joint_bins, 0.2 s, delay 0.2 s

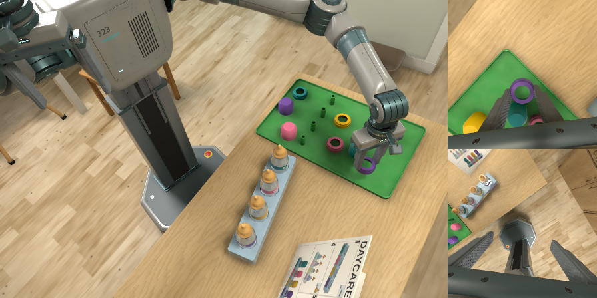R joints 135 49 -84 128 -42 100 -64, 338 -216 545, 0 0 -100, -50 -87 0, 128. L joints 73 37 -83 64 79 -81 3, 733 351 80, 0 0 -100, -41 -91 -1, 50. Torso joints 855. Base. Camera 946 -227 998, -51 26 -82, 63 76 -14

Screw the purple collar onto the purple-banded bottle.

128 128 128 128 128 128 128 255 129 120 131 141 126 121 163 80 128 128 128 128
